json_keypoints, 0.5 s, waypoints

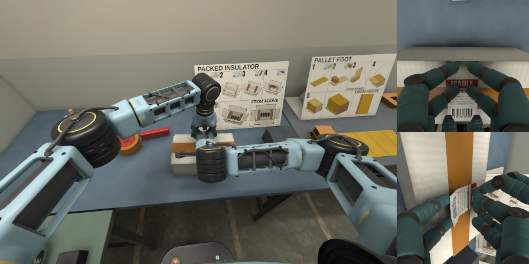R 441 -64 944, 68 -5 -74, 73 -4 68, 28, tips 19 -23 131, 19 21 131, -19 21 131, -19 -22 131. L 508 -69 930, 1 0 -100, -8 -100 0, 10, tips 19 14 131, 19 -13 131, -19 -12 131, -19 12 131. Base. Head -6 50. Camera 129 -9 1410, 64 -7 -77, -10 -99 0
{"right": {"points": [359.8, -58.6, 1031.8, 423.3, -63.1, 927.3, 458.5, -65.2, 959.9], "thumb": [18.6, -23.4, 130.8], "index": [18.6, 20.9, 130.8], "middle": [-18.6, 20.7, 130.9], "ring": [-18.6, -21.7, 130.9]}, "left": {"points": [506.9, -68.8, 1050.3, 506.8, -83.9, 930.3, 509.1, -53.8, 930.3], "thumb": [18.6, 13.6, 131.0], "index": [18.6, -12.8, 131.2], "middle": [-18.6, -12.0, 131.1], "ring": [-18.6, 12.1, 131.1]}, "base": [0.0, 0.0, 0.000], "head": [-0.105, 0.871]}

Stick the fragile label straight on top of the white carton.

{"right": {"points": [363.2, -59.5, 1038.8, 407.7, -62.3, 920.2, 470.5, -66.3, 971.8], "thumb": [18.6, -40.3, 130.6], "index": [18.6, 38.2, 130.8], "middle": [-18.6, 38.2, 130.9], "ring": [-18.6, -40.0, 130.9]}, "left": {"points": [506.6, -69.0, 1045.9, 507.2, -84.2, 925.9, 509.5, -54.2, 925.9], "thumb": [18.6, 14.5, 131.2], "index": [18.6, -12.6, 131.2], "middle": [-18.6, -16.4, 132.6], "ring": [-18.6, 17.1, 132.0]}}
